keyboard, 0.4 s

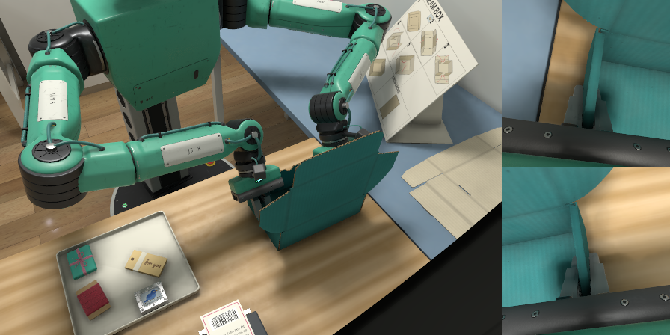R 42 750 513, 27 80 -53, -89 0 -45, 10. L 240 759 618, 27 83 -50, -88 0 -47, 9. Base. Camera 1585, 1 74 67, 100 -1 0

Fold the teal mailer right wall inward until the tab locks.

R> a1 f21 w1 x1 L> f12 x1
